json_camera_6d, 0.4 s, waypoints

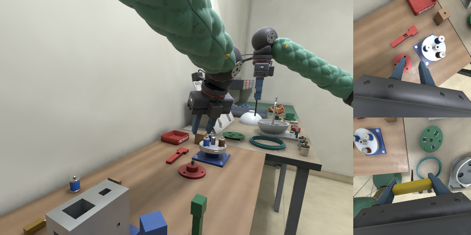R 321 -87 732, -3 98 21, 36 -19 91, 79. L 76 35 555, -15 79 60, 96 -2 26, 35. Camera 283, 4 -98 -22
{"right": {"position": [0.321, -0.087, 0.732], "rotation": [-0.933, -0.102, 0.344, 0.358, -0.188, 0.915], "gripper": 0.079}, "left": {"position": [0.076, 0.035, 0.555], "rotation": [-0.220, -0.617, 0.755, 0.964, -0.020, 0.264], "gripper": 0.035}}

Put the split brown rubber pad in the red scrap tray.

{"right": {"position": [0.321, -0.087, 0.733], "rotation": [-0.934, -0.102, 0.343, 0.357, -0.187, 0.915], "gripper": 0.069}, "left": {"position": [0.143, 0.021, 0.612], "rotation": [-0.296, -0.639, 0.710, 0.934, -0.038, 0.355], "gripper": 0.035}}
